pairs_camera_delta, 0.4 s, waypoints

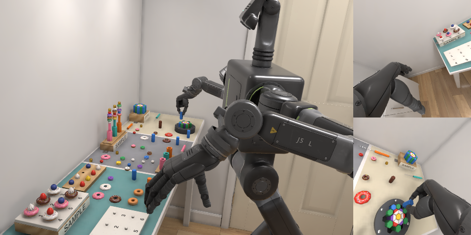R 29 -30 1882, -7 94 34, -73 -28 62, 4, tips 15 33 124, 16 60 125, 6 45 63, -10 43 56, -22 42 51. L 5 176 674, -7 94 33, 99 4 10, 96, tips 15 12 123, 21 -106 124, 4 -106 125, -13 -107 122, -28 -104 102. Base. Camera 1503, 7 -94 -33

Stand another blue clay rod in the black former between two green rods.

R: position x=-1 y=+9 z=+4 rotation rx=-1.1 ry=-0.1 rz=-0.1 grip=-4 thumb thumb_x=+1 thumb_y=+9 thumb_z=-3 index index_x=+1 index_y=-9 index_z=-3 middle middle_x=+0 middle_y=+0 middle_z=+0 ring ring_x=+0 ring_y=+0 ring_z=+0 little little_x=+1 little_y=-1 little_z=+0 | L: position x=+0 y=+0 z=+0 rotation rx=+0.1 ry=+0.0 rz=+0.0 | base forward=+0 left=+0 turn_left=+0.0
